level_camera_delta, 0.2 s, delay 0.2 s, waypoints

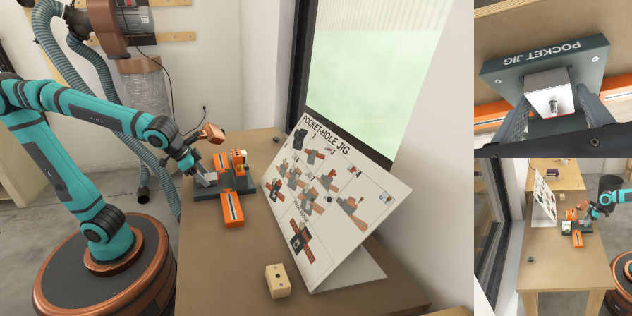R -133 465 663, 51 86 9, -17 0 98, 64. Camera 512, -2 50 86, 100 4 0

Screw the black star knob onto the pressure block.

R486451508500501499500
